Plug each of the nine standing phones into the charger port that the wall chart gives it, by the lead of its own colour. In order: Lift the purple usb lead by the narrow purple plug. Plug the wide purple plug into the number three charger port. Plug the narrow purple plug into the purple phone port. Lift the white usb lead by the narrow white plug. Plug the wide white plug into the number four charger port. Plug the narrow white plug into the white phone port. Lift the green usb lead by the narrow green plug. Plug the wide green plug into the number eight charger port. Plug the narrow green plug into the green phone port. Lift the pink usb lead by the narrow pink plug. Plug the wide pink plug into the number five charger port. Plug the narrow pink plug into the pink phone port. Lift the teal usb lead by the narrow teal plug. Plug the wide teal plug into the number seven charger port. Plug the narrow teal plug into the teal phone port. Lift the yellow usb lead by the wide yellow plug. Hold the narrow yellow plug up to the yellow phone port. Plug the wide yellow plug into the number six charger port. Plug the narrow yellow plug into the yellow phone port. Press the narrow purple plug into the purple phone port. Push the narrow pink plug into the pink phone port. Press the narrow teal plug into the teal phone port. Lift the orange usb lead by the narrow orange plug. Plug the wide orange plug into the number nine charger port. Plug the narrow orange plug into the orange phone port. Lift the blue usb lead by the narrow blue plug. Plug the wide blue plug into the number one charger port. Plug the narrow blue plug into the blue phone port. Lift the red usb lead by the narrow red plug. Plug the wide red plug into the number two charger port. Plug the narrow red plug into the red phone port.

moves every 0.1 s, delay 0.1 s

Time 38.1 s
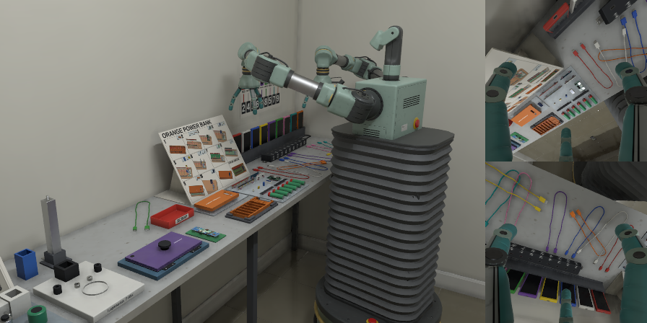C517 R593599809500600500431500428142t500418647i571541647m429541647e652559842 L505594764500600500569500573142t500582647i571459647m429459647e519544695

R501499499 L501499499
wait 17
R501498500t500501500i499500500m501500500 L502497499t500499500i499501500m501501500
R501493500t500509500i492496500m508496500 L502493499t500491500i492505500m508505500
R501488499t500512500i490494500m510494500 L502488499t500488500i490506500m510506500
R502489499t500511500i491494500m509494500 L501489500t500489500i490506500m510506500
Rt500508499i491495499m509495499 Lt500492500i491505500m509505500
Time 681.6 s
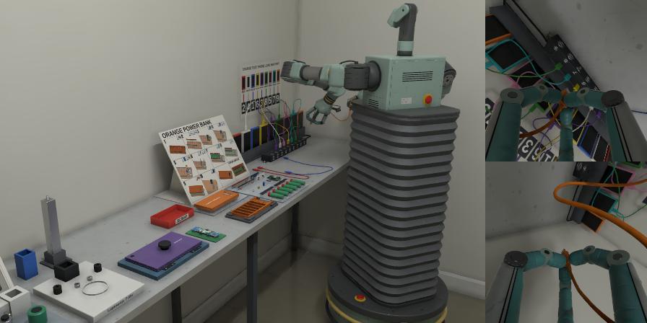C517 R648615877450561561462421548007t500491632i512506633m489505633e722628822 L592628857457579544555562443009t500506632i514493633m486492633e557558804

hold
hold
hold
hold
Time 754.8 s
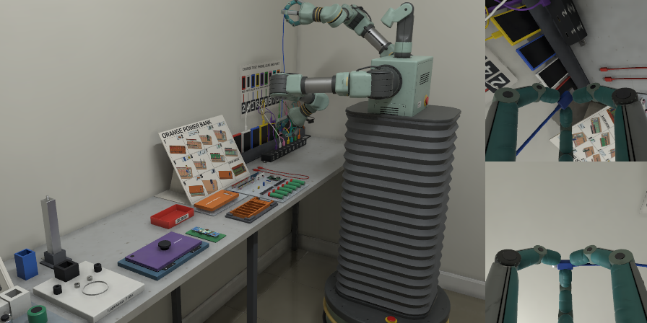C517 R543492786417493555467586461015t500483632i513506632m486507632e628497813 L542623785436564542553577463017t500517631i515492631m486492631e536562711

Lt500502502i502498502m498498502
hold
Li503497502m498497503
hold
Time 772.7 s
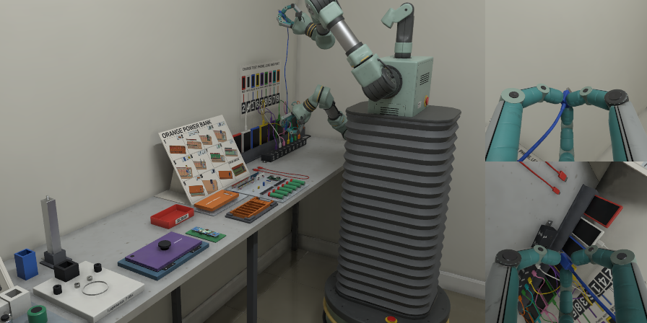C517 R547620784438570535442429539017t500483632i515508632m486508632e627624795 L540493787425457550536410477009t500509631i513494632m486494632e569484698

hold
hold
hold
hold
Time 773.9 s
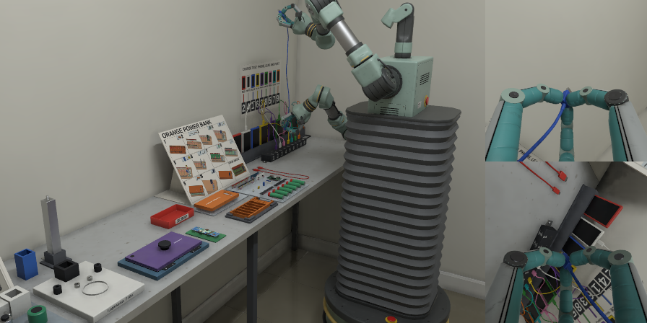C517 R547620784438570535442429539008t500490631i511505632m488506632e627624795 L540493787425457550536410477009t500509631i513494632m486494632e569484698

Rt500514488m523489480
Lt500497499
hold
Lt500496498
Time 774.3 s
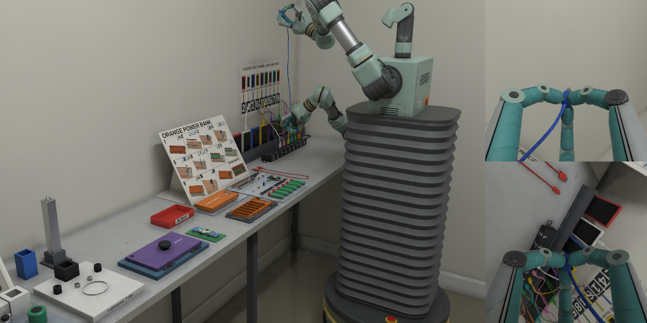C517 R548620784438570535442429539007t500490631i511505631m488506632e627624795 L540493787425457550536410477010t500510633i512494632m486494632e569484698

Ri477490480
hold
Li472508471
L500501497500501498500
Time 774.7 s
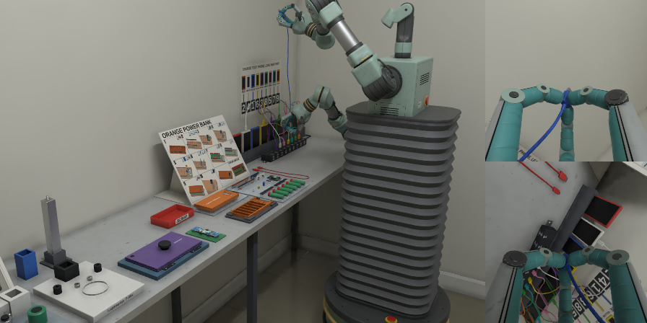C517 R548620784438570535442429539007t500490631i511505632m488506632e627624795 L540493787425457550536410477010t500510633i513494632m486494632e569484698

L496507490502503492500
R501498501 L491517483506506483500
R502495505500500499500 L486531478512508473500
R504491513 L485544478516509466500
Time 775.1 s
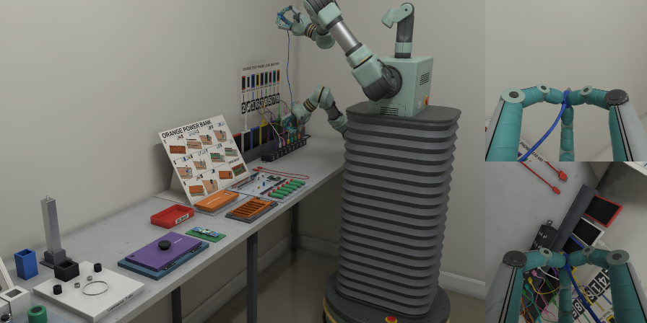C517 R548620785438570535441429539007t500490631i511505632m488506632e627624795 L537499783421468552518407470010t500510633i512494632m486494632e564486692

R507484525500501498500 L487553482519508462500
R509479537499501497500e499494511 L490557488521507461500
R511474547499501496500e496491512 L493559493522504461500
R511472551499501496500i477491480m524490480e493489511 L495558496522502462500
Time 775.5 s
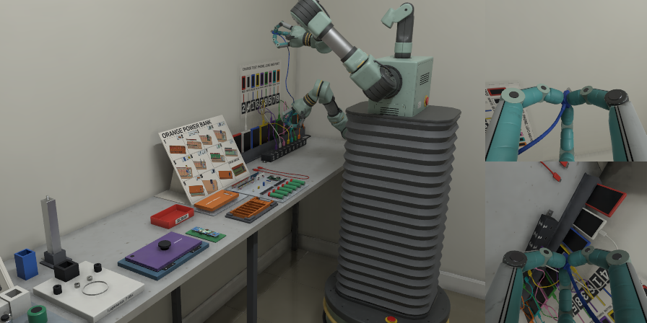C517 R550614796441573535439432540007t500490631i511505632m488506632e627623798 L532519778417493555472419448010t500510633i512494632m486494632e553496688

R510473547499501496500e492488509 L497554498520500466500
R508476541499501496500e497476537 L498548498518498470500t500495498
R506478537499501496500e503463560 L499547498517496471500
R506478541499502495500e508454572 L499552499519494468500
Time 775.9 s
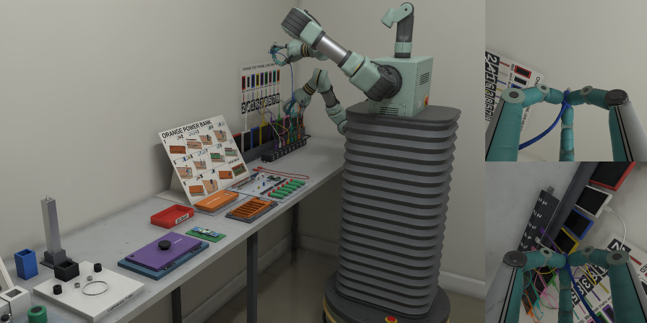C517 R553606811445576534436435541007t500491631i511505632m488506632e625616808 L530539777417514554447450432010t500510633i512494632m486494632e546505689

R505479541498502495500e508454561 L498558501521492465500m528506476
R502480537497501495500e506459545 L498561502522489463500t500495497
R498484529497500495500e503468530 L498563502522487463500i472507472
R494489521497500495500e498476516 L500562504521484463500
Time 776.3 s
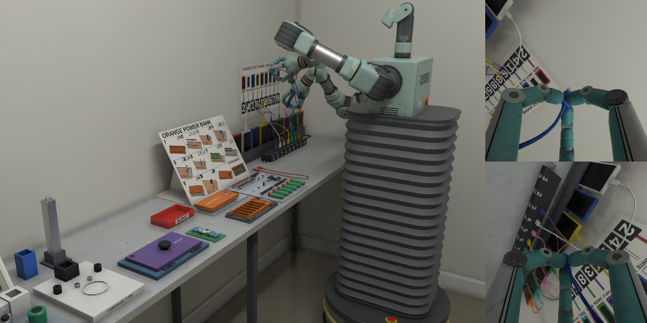C517 R553600825450580533433440544007t500491631i511505632m488506632e628601827 L529561778422536551443494418010t500510633i512494632m486494632e539517692

R492493514498500496500e495483507 L503562507521482464500
R491496509498500496500e493487503 L507561513520480465500
R492497506498500497500e493489501 L511561519520478466500
R492498505498500497500e493489501 L514561523519475467500
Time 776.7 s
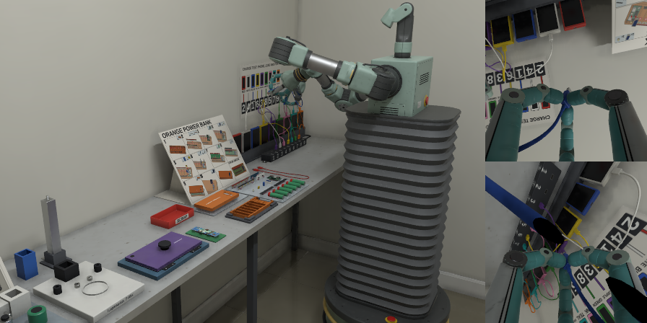C517 R550599829454584531430445546007t500491631i511505632m488506632e627595830 L531584782431557545471535411010t500510633i512494632m486494632e535531699

R493498505498500497500i476491480m525491479e494489501 L515560526518473468500t500484486i475513479m525513479
R493498505498500497500e494488501 L516562527516472469500
R493498505498500497500e493488501 L517562529515471470500i475513478
R492497505498500496500e492487500 L517564529514469472500t500483485m526513478
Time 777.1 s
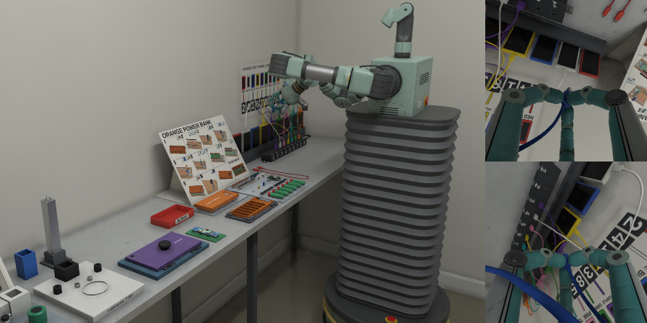C517 R547599831458586528428449548007t500491631i511506632m488506632e625590831 L536606791442573536518555418010t500510633i512495633m486494633e537546711

R491498505497500496500t500515488i477487479m524487479e491485500 L517565530513469474500i474513477
R490497505497500496500e490484499 L516566529511469476500m526513477
R489498507497500495500e489484497 L513565527509472479500
R488498507496499494500e485485493 L507561522507478484500
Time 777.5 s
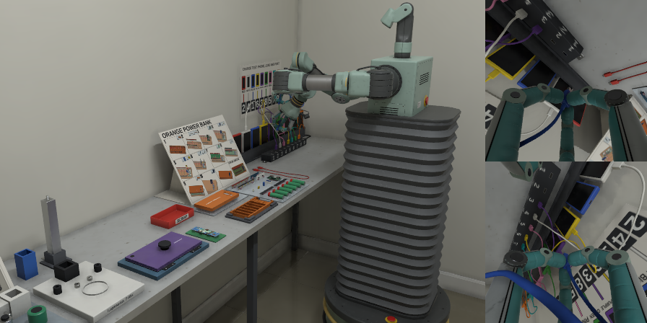C517 R543599834463589525426455549007t500490632i511505632m488506632e623585831 L542630802454585527562552441009t500510633i512495633m486494633e542563723

R487498508496499494500t500516486i476488478 L499554518505486490500
R487497507496500494500 L489542515503493495500
R489497505497500495500 L481531514
R494497502 L474521515
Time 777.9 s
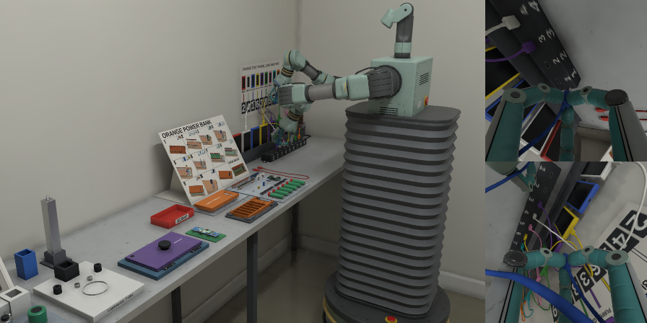C517 R539599837470593520422463551007t500490632i511505632m488506632e617579828 L540647808459588524574547452009t500510633i512495633m486494633e548576728

R498498500 L473515515
L477510514
L484505510
L491502505
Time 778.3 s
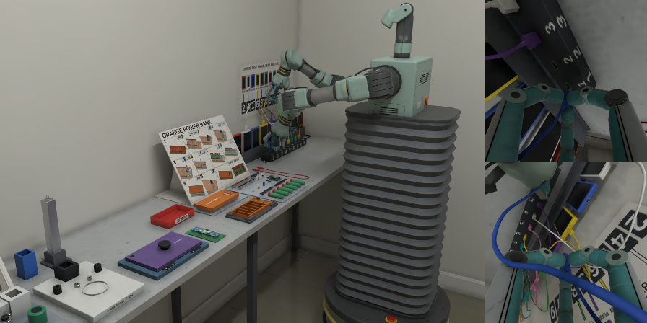C517 R538599837470593520422464551007t500490632i511505632m488506632e616579828 L531652813459588524574547452009t500510633i512495633m486494633e551580731

hold
hold
hold
hold
hold
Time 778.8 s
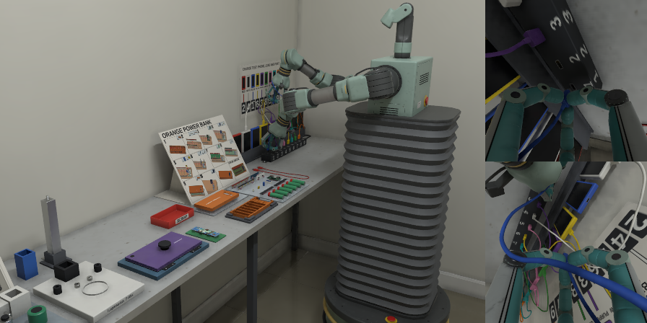C517 R538599837470593520422464551007t500490632i511505632m488505632e616579828 L530653814459588525574548452009t500510633i512495633m486494633e552581732

R501498499500500499500
R501498498 L501498498
hold
hold
hold
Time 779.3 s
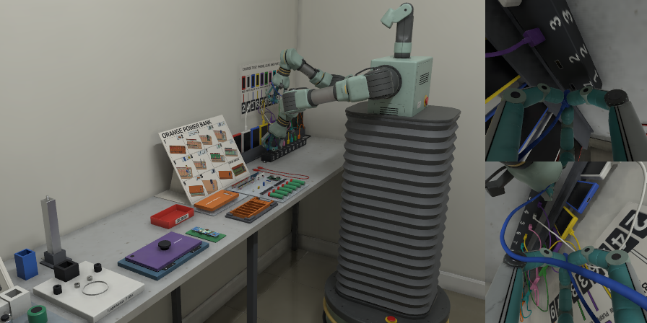C517 R538599837471594520421465551007t500490632i511505632m488505632e616578827 L530653814459588525574548452009t500510633i512495633m486494633e552581731

L499500498499501500500
R502498498 L498502498499502499500
L499503498
L500503498
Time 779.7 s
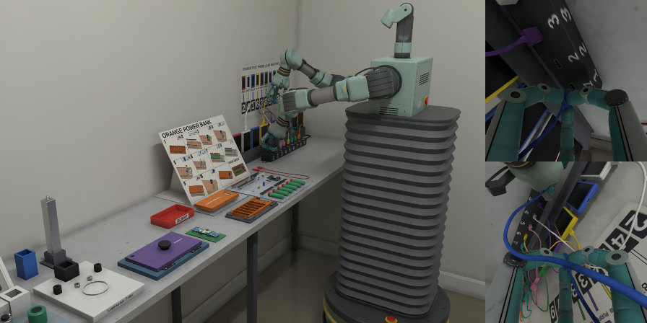C517 R538599837471594520421465551007t500490632i511505632m488505632e616578827 L530653814460588524573547450009t500510633i512495633m486494633e552581731

L501503498
L501503498
hold
hold
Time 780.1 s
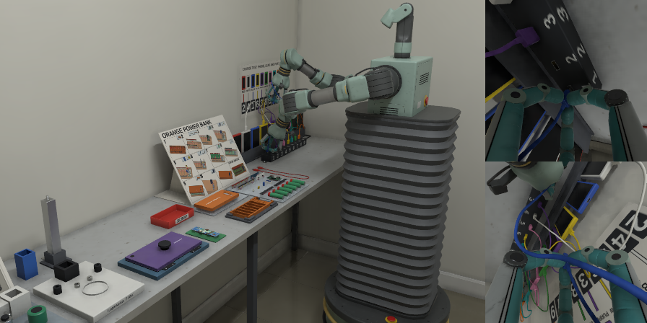C517 R538599837471594520421465551007t500490632i511505632m488505632e616578827 L530655814460588525573547450009t500510633i512495633m486494633e552582731

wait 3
L501501498
L501503498
L501505498
L502506498
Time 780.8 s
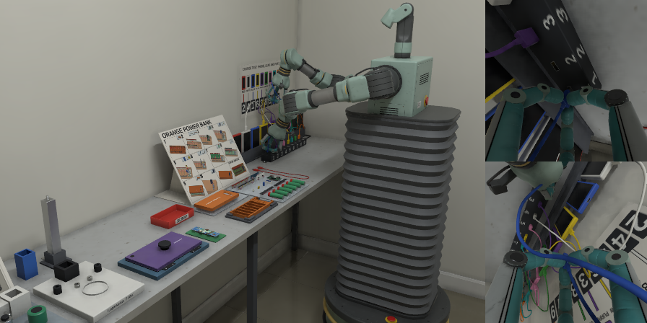C517 R538599837471594520421465551007t500490632i511505632m488505632e616578827 L530655814460588525573547450009t500510633i512494633m486494633e552582731

hold
hold
hold
L501506497
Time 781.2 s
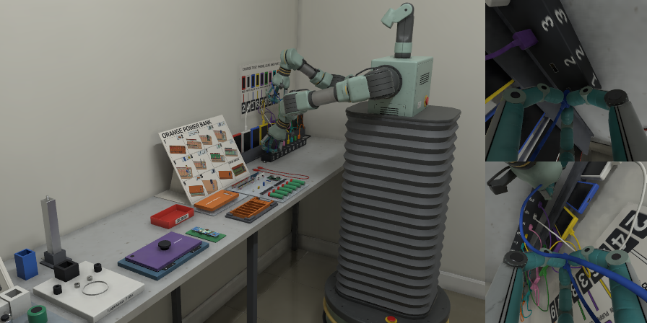C517 R538599837471594520421465551007t500490632i511505632m488505632e616578827 L530656814460588525573547450009t500510633i512494633m486494633e553583731

L502509497
L502511497
L503513496
hold
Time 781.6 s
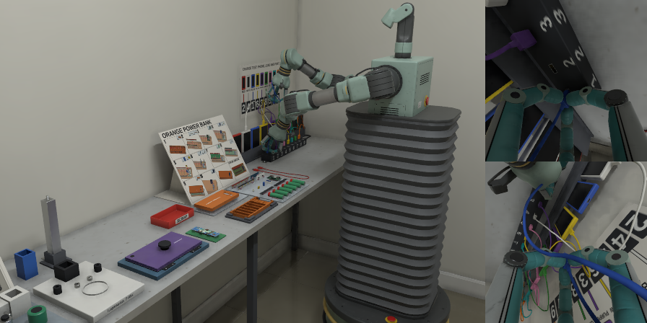C517 R538599837471594520421465551007t500490632i511505632m488505632e616578827 L530657814460588525573547450009t500508632i512494634m486493633e553584732

Lt500485488i474514476
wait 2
L502505497
L501502498e503499504
L501499498
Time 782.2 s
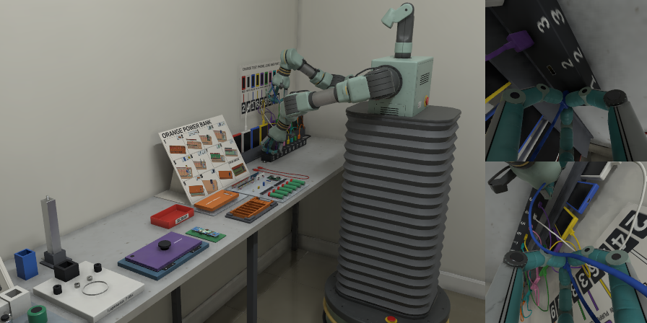C517 R538599837471594520421465551007t500490632i511505632m488505632e616578827 L530657814460588525573547451009t500508632i512493634m486493633e553584732

L501496498
L501496498
Li474515474m527514475
hold
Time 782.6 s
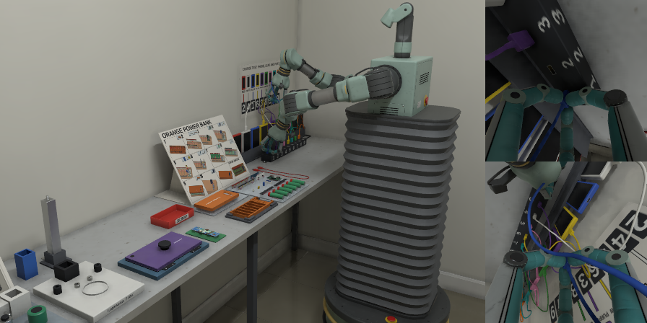C517 R538599837471594520421465551007t500490632i511505632m488505632e616578827 L530657814461589525573546450009t500509632i512494634m486494634e553582732

hold
Lt500492494i485508489m516508489
Lt500500499i499500500m501500500
Lt500502500i501499500m499499500
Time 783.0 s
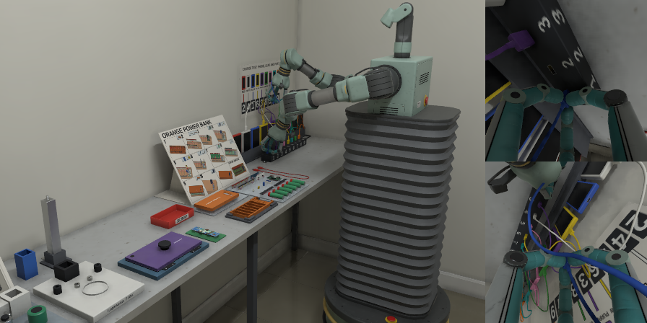C517 R538599837471594520421465551007t500490632i511505632m488505632e616578828 L530657814461589525573546450009t500509633i512494634m486494634e553582732

Lt500503500i502498500m498498500
Lt500505500i503498499m497497499
Lt500507500i503497499m497497499
Li502497499m498497499
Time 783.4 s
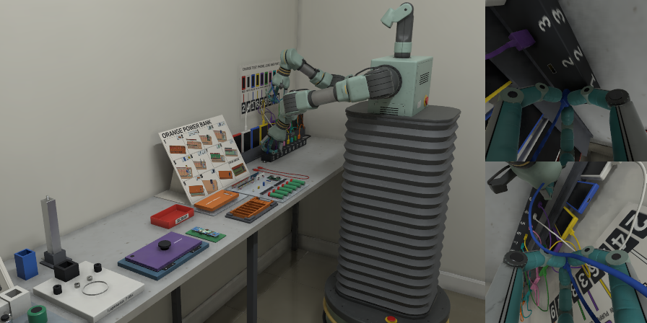C517 R538599837471594520421465551007t500490632i511505632m488505632e616578827 L530657814460588525573547450016t500513632i515493634m483492634e553582732

Li500499499m501499499
L501496498t500506500i503498499m499498499
L502492498
L507486495
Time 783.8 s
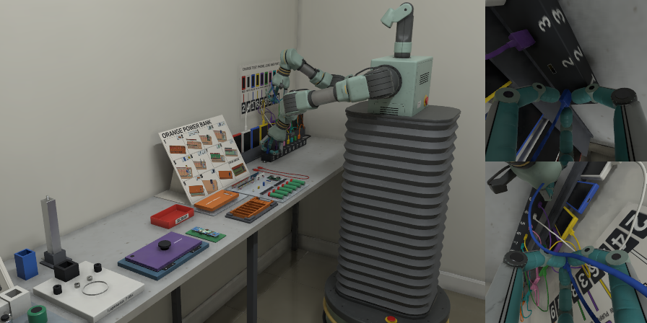C517 R538599837471594520421465551007t500490632i511505632m488505632e616578827 L530656813460588525573547450023t500519632i517490633m482490633e552582731

L516480489i501499500
R500499497 L524474481t500501500i501499500m499499500
R499501494 L530469473500500501500
R492508485499501500500 L527467463501500502500
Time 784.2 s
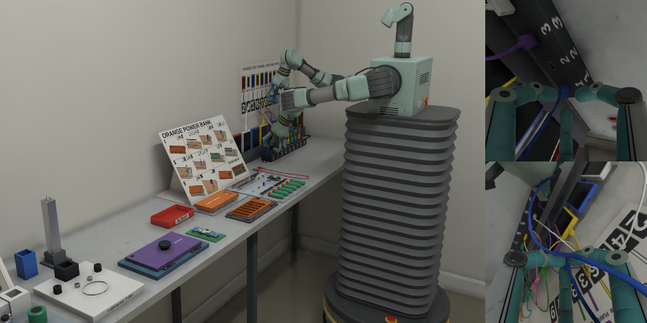C517 R538599837471594520421465551007t500490632i511505632m488505632e616578827 L535649810460588525573547450028t500522632i519489633m481489633e547577727

R482518472498501500500 L518465452503500505500e474474466
R475527463498501499500 L506465443505500507500
R472530459498500499500 L497466439506500508500
R475529464498500499500 L490468437506499508500
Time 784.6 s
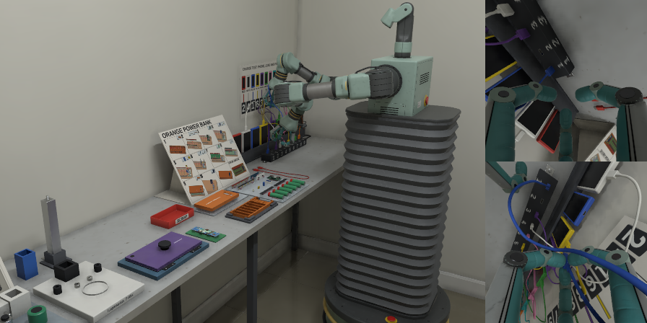C517 R531606828472594518422467553007t500490632i511505632m488505632e610581819 L541638794455584529570554452029t500522632i520489633m481488633e537568712

R480525473 L487468437506499509500
R485522485 L487471443506499509500
R488519496 L489476454505500507500
R486517505 L492484469503500505500
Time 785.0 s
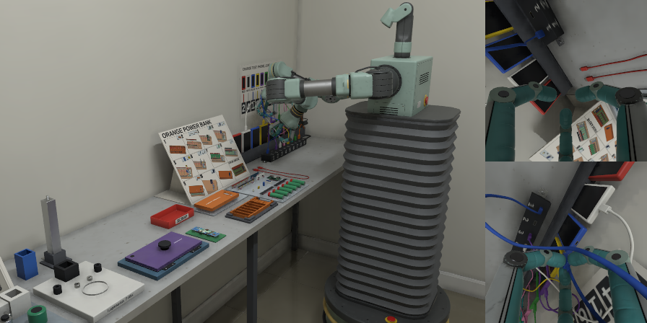C517 R523616819473595516421469553007t500490632i511505632m488505632e606582812 L536627773447577535564564457029t500522632i520489633m481488633e531563693

R482515512
R480512515
R482509514
R488504510
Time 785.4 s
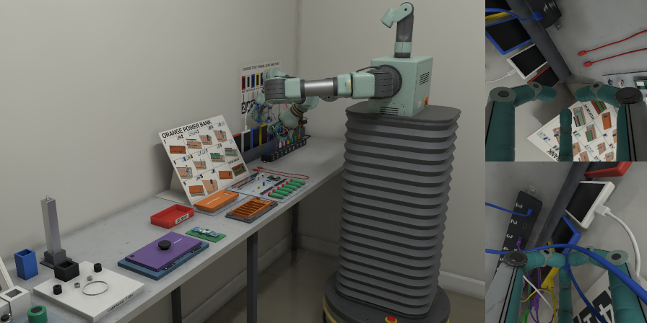C517 R516622823473595516421469553007t500490632i511505632m488505632e601576807 L534624767444574537562567459029t500522632i520489633m481488633e530563688

hold
L502498499
hold
hold
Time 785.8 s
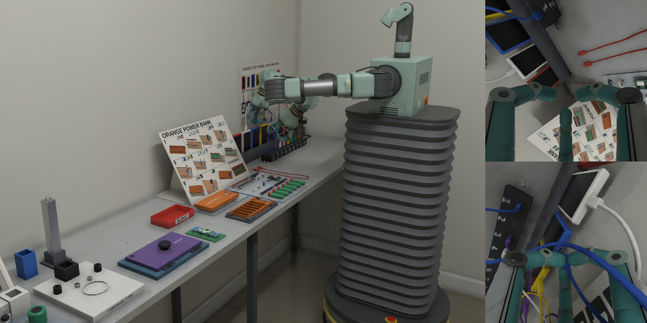C517 R513622825473595516421468553007t500490632i511505632m488505632e599573805 L534624767444574537562567459029t500522632i520489633m481488633e530563688

hold
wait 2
R505499500 L502499501
L502499502
hold
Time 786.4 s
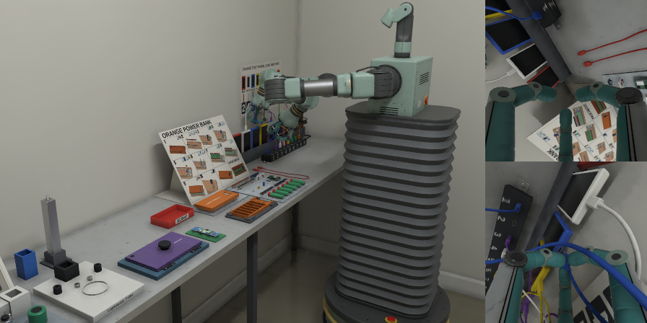C517 R514623825473595516421468553007t500490632i511505632m488505632e600574805 L534624767444574537562567459029t500522632i520489633m481488633e530563689

hold
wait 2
R504500499499500501500
R505503499498500502500
R506504499
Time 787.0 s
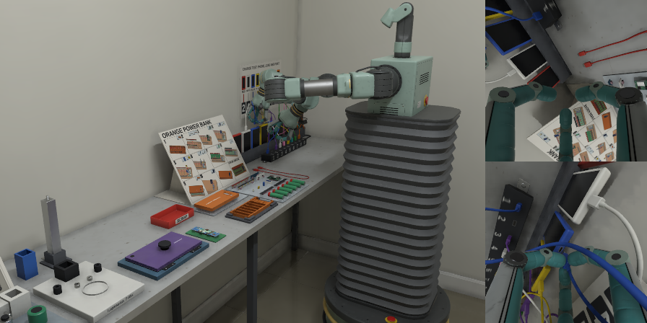C517 R514623825472595516422468553007t500490632i511505632m488505632e600575806 L534624767444574537562567459029t500522632i520489633m481488633e530563689

R505504499
R503503499
R503503499
hold
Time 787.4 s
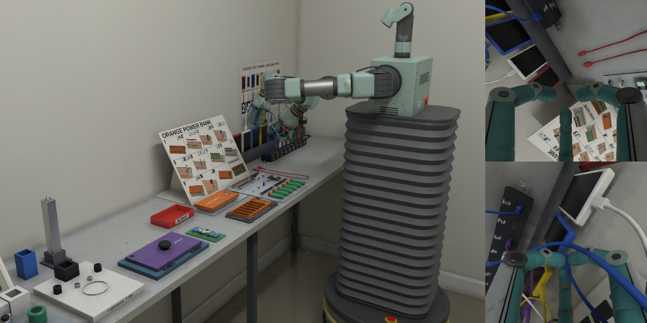C517 R514625825471595515422468554007t500491632i511505632m488506632e601577807 L534624768444574537562567459029t500522632i520489633m481488633e530563689

hold
hold
R503501499
R503503499
R503504499
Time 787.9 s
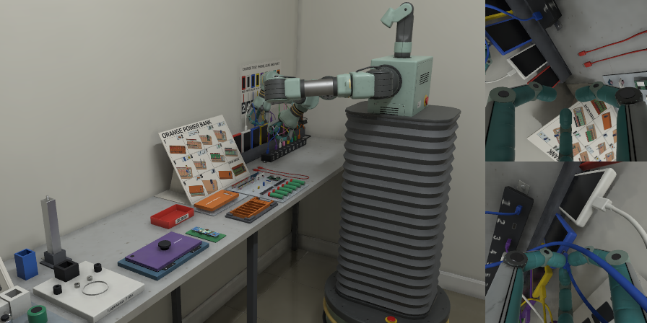C517 R514625825471595515422468554007t500491632i511505632m488506632e601577807 L534624767444574537562567459029t500522632i520489633m481488633e530563689

R503505500
R503505500
hold
hold
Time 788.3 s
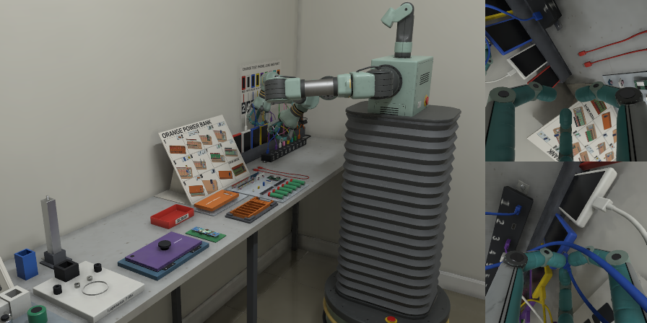C517 R514626825471594515422467553007t500491632i511505632m488506632e601577806 L534624767444574537562567459029t500522632i520489633m481488633e530563689

R503507499
R503510499
R504513499
R504514499
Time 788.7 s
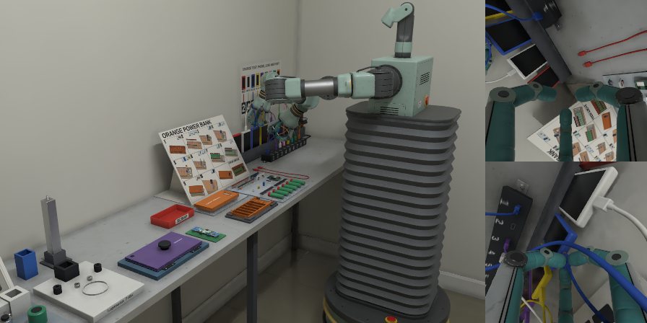C517 R514626825470594515422467553007t500491631i511506632m488506632e601577806 L534624767444574537562567459029t500522632i520489633m481488633e530563689

hold
hold
hold
R504506499
R504503499
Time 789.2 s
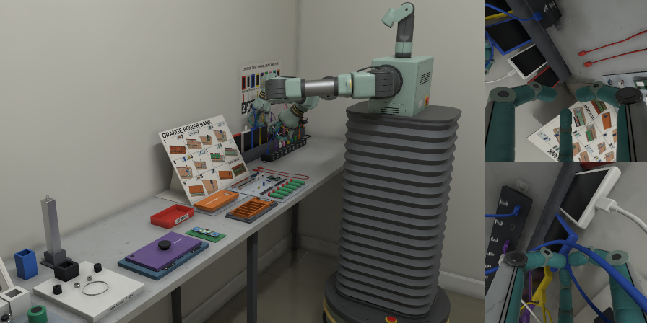C517 R514627825470594515422467553007t500491631i511506632m488506632e601578806 L534624767444574537562567459029t500522632i520489633m481488633e530563689

R503499499
R503496499
R503495499
hold
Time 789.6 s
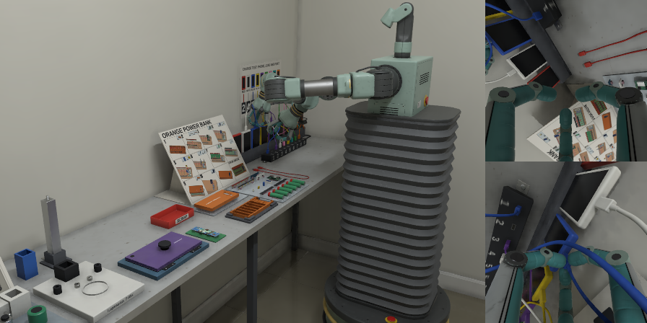C517 R514627825471595515422468554007t500491632i511505632m488506633e601578806 L533625768444575537562567459029t500522632i520489633m481488633e530563689

hold
hold
hold
hold
Rt500516487
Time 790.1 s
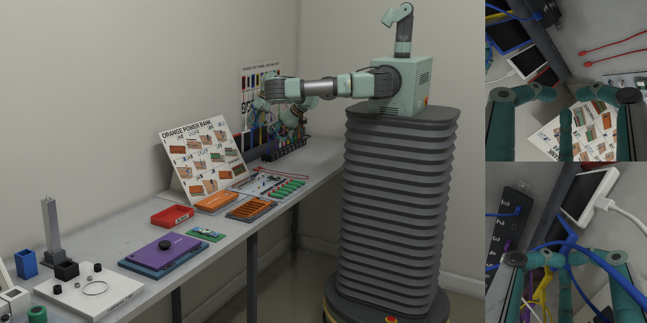C517 R514626825471595515422468554007t500491632i511505632m488506633e601578806 L534624767444574537562567459029t500522632i520489633m481488633e530563689

Rt500511491i482491484m519490484
Rt500500497i494497494m507497494
Rt500493501i503503500m498502500
Rt500492501i505504500m497504500
Rt500492502i504506501m496505501
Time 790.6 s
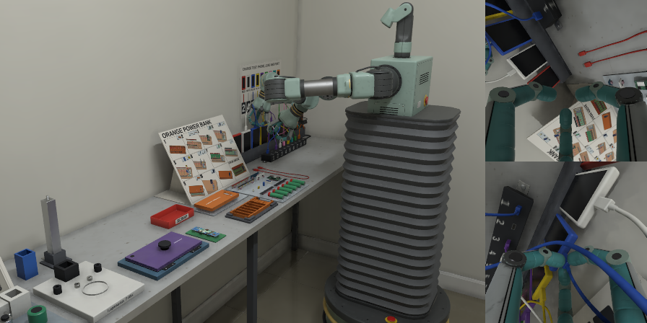C517 R514626825471595515422468554011t500487631i513505632m487506632e601577806 L534624767444574537562567459029t500522632i520489633m481488633e530563689

Rt500496501i503504500m497504500
Rt500499500i501501500m499501500
R504498499t500497500i503501500m497502500
R505492498t500496500i503501500m497501500
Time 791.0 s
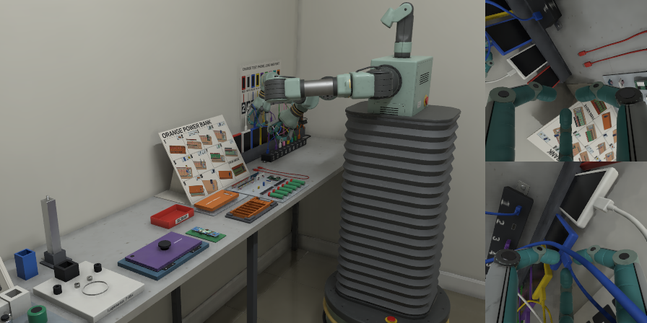C517 R514626825471595515422468554021t500482633i516510632m484510633e601577806 L534624767444574537562567459029t500522632i520489633m481488633e530563689

R508486496
R516479491
R524478487
R521483488
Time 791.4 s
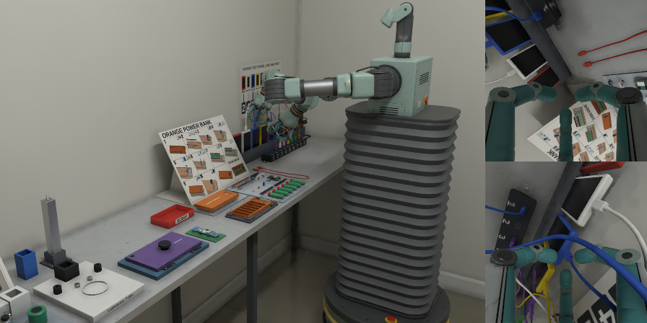C517 R518621823471595515422468554027t500478633i519511633m481511633e604581810 L534624767444575537562567459029t500522632i520489633m481488633e530563689

R513490493
hold
hold
hold
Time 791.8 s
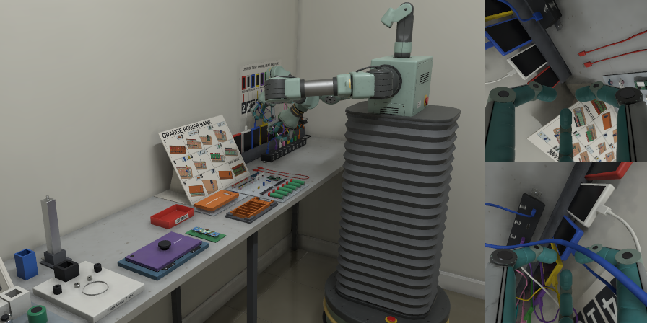C517 R521619821471595515422468554028t500478633i519511633m481511633e606583811 L534624768444574537562567459029t500522632i520489633m481488633e530563689

Ri501501500
hold
R502498500
R501497500
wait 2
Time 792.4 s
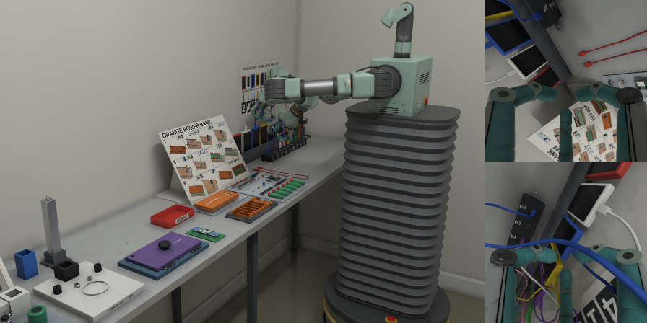C517 R520618821471595515422468554028t500478633i519511633m481511633e605583811 L534624768444574537562567459029t500522632i520489633m481488633e530563689

R502498499
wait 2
R508497500
R515496500i500499500
R524495501
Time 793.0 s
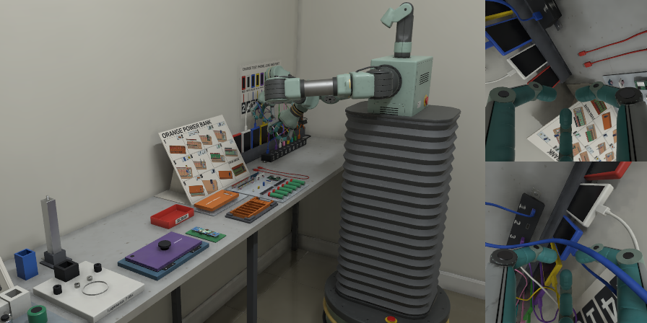C517 R521618821471595515422468554028t500478633i519511633m481511633e606584812 L534624767444574537562567459029t500522632i520489633m481488633e530563689

R531494502
R538492502
R543492503
R548492503e529512529
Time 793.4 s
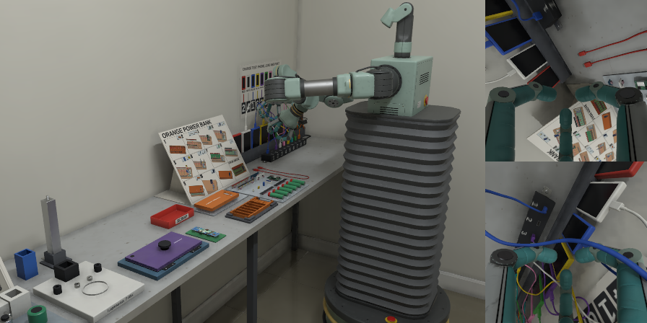C517 R532616822471594515422467554028t500478633i519511632m481511633e614591819 L534624767444574537562567459029t500522632i520489633m481488633e530563689

R551492503t500496500i503502500m497502500
R556492502501500501500e541501540
R559492500504500504500m497502500e547498542
R560494497509500511500
